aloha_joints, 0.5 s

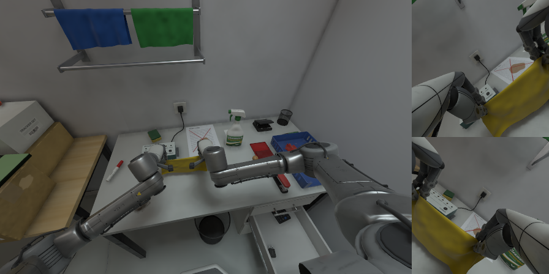R joints 49 43 -81 114 0 -76 94, 624 -96 864, 27 1 -96, 96 4 27, 0, tips 17 42 135, 25 54 136, 7 54 136, -11 51 132. L joints 28 30 -52 111 -3 -71 60, 633 93 864, 27 -4 -96, -95 14 -27, 0, tips 17 -42 134, 25 -53 135, 7 -53 135, -11 -51 132. Torso joints 751. Base. Head -11 43. Camera 137 -17 1455, 71 -15 -68, -20 -98 0
[0.493, 0.527, -0.904, 1.941, -0.054, -1.241, 1.044, 0.00, 0.017, -0.042, 0.134, 0.025, -0.053, 0.135, 0.007, -0.053, 0.135, -0.011, -0.051, 0.132, 0.861, 0.754, -1.421, 1.992, 0.001, -1.324, 1.646, 0.00, 0.017, 0.042, 0.135, 0.025, 0.054, 0.136, 0.007, 0.054, 0.136, -0.011, 0.051, 0.132, 0.751, 0.000, 0.000, 0.000, -0.200, 0.749]

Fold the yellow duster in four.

[0.397, 0.503, -0.913, 1.868, -0.285, -1.073, 1.121, 0.00, 0.020, -0.071, 0.120, 0.020, -0.035, 0.126, 0.006, -0.044, 0.130, -0.011, -0.052, 0.132, 0.776, 0.727, -1.448, 1.909, -0.241, -1.270, 1.729, 0.00, 0.021, 0.073, 0.121, 0.021, 0.037, 0.128, 0.006, 0.044, 0.130, -0.011, 0.051, 0.132, 0.752, 0.000, 0.000, 0.000, -0.200, 0.749]
